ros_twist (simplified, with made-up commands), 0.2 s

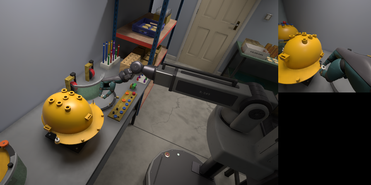R 704 149 210, 3 54 -84, 99 8 8, 0, tips 16 39 122, 15 65 123, 7 32 70, -8 29 64, -17 31 56. Base. Camera 395 671 782, 18 -74 -65, -91 -38 18

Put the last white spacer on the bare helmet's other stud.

twist: {linear: {x: 0.117, y: 0.078, z: -0.014}, angular: {x: 0.00, y: 0.00, z: 0.00}}
gripper: {position: 0.001}
thumb: {thumb_x: 0.000, thumb_y: 0.000, thumb_z: 0.000}
index: {index_x: 0.000, index_y: 0.000, index_z: 0.000}
middle: {middle_x: 0.000, middle_y: 0.000, middle_z: 0.000}
ring: {ring_x: 0.000, ring_y: 0.000, ring_z: 0.000}
little: {little_x: 0.000, little_y: 0.000, little_z: 0.000}
cmd_vel: {linear: {x: 0.000, y: 0.000}, angular: {z: 0.00}}
